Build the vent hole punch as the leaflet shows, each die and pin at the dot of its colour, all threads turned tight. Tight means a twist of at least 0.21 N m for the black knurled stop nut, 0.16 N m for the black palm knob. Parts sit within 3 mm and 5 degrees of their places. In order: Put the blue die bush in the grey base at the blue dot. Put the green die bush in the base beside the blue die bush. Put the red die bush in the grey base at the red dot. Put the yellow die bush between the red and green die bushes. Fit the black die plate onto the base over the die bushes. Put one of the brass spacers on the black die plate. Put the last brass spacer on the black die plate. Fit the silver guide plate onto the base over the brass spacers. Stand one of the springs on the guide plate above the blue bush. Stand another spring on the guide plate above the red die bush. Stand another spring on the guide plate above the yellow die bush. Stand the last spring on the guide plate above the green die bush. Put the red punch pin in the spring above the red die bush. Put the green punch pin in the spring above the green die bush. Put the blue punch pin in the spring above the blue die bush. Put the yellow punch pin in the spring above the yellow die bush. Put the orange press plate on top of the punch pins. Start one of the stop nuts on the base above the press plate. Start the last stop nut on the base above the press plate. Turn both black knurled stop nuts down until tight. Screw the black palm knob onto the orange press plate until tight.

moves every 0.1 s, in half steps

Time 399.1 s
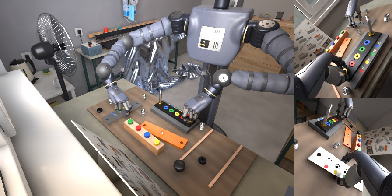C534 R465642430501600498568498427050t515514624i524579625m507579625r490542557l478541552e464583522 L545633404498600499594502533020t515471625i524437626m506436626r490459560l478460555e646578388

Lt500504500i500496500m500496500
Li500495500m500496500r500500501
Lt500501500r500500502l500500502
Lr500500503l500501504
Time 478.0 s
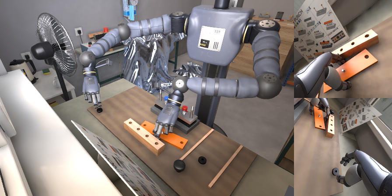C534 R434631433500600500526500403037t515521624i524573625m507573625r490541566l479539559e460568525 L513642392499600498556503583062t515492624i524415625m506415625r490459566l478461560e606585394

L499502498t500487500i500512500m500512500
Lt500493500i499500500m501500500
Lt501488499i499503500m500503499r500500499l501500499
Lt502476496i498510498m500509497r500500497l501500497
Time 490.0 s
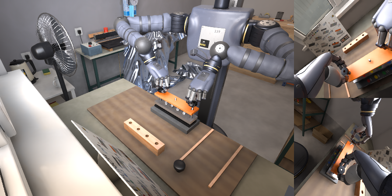C534 R513614438500600500573500432024t515526624i523565625m506565625r490542558l478541553e459559524 L545609404500600500571500570023t515473624i524435626m506435625r490457556l478458551e635570385

Li499503499
Lt500493499i500502499m500504499
Lt500494498m500503499r500501501l500501501
Lt500495499i500501500r500501502l501501502
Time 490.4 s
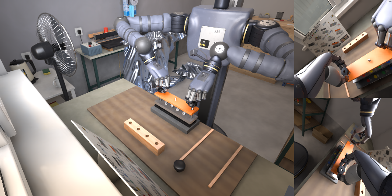C534 R513614438500600500573500432024t515526624i523565625m506565625r490542558l478541553e459559524 L545609404500600500571500570023t515473624i524435625m506435626r490458557l478459552e635570385

Rm500499500 Lt500496499m500503499r500501503
Lt500494499l501501502
Li500502499
Rl501500501
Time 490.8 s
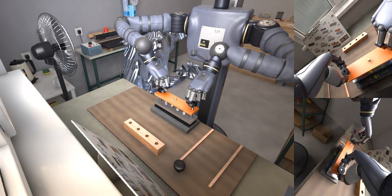C534 R513614438500600500573500432024t515526624i523565625m506566625r490542558l478541553e459559524 L545609404500600500571500570024t515473624i524435625m506434626r490458559l479460554e635570385

Rr500500501 L499500498500498500500t500495499
L497502499
L497504499t500494499m500504499
L500508500
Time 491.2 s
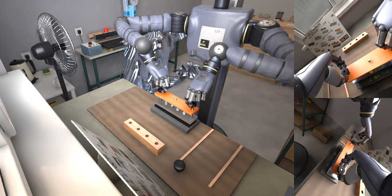C534 R513614438500600500573500432024t515526624i523565625m506566625r490542559l479541554e459559524 L545610404500600500571500571024t515473624i524435625m506434626r490458560l479460554e635571385

L500510500r500500499l500499499
L500510500
L500510500
L500510500t501495499
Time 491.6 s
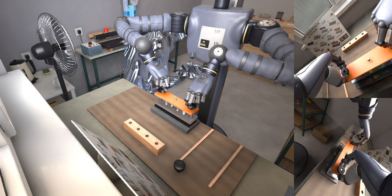C534 R513614438500600500573500432024t515526624i523565625m506566625r490542559l479541554e459559524 L545612404500600500571500571024t515473625i524435625m506435626r490458559l478459553e635572385

L500510500m500503499l500500501
L500508500r500500501
Lt500495499i499501500
L500502500l501501501
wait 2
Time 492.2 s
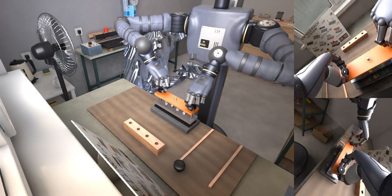C534 R513614438500600500573500432024t515526624i523565625m506566625r490542559l479541554e459559524 L545614404500600500571500571024t515474625i523435625m506435626r490458560l479460554e635573385

R500502500500512500500 L499502498500512500500
R500502500500526500500 L499502498500526500500
R500500500501548502500 L500502500500546500500
R500502500501568502500 L500502500500562500500e546484501
